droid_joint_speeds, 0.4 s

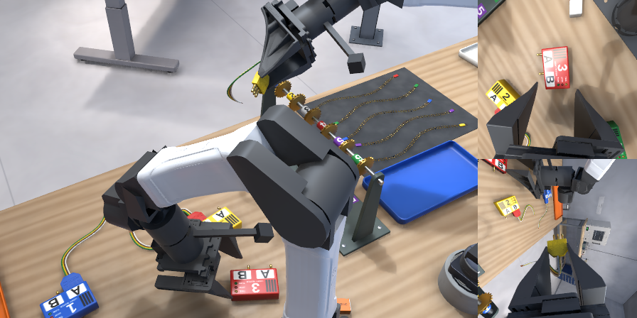R joints 41 23 68 31 58 60, 380 137 280, 20 88 -44, -10 47 88, 34. L joints -23 4 123 66 76 13, 242 319 47, -11 -32 -94, -62 76 -18, 68. Camera -134 586 757, 57 -43 -70, -61 -79 -1

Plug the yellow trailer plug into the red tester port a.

[0.00, 0.00, 0.00, 0.00, 0.00, 0.00, 0.68, -0.07, 0.05, 0.05, 0.02, 0.08, 0.43, 0.09]
